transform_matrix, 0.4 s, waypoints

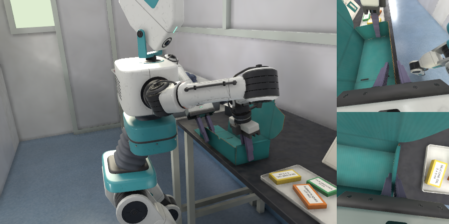R 398 -193 26, 21 2 -98, 10 -100 0, 8. L 318 1 36, 8 -69 -72, -100 -9 -3, 29. Base. Camera -151 -1085 575, 24 92 -32, 96 -27 -5
right matrix: 0.974 0.096 0.207 0.398 0.095 -0.995 0.017 -0.193 0.208 0.003 -0.978 0.026; gripper: 0.008
left matrix: 0.046 -0.996 0.079 0.318 -0.721 -0.088 -0.688 0.001 0.692 -0.025 -0.722 0.036; gripper: 0.029
base: 0.000 0.000 0.000

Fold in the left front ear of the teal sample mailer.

right matrix: 0.974 0.099 0.202 0.398 0.097 -0.995 0.022 -0.193 0.203 -0.002 -0.979 0.026; gripper: 0.000
left matrix: 0.056 -0.996 0.074 0.320 -0.726 -0.091 -0.682 0.022 0.685 -0.016 -0.728 0.039; gripper: 0.031
